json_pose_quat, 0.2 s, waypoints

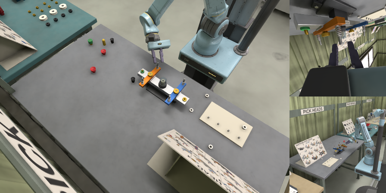R 463 -92 123, 55 66 -51, -76 65 1, 23. Base. Camera 951 228 775, -40 -31 -86, -63 78 1
{"arm": {"position": [0.463, -0.092, 0.123], "rotation": [0.447, -0.364, 0.789, 0.212], "gripper": 0.023}, "base": [0.000, 0.000, 0.000]}

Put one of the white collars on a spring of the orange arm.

{"arm": {"position": [0.459, -0.076, 0.152], "rotation": [0.421, -0.375, 0.801, 0.199]}}
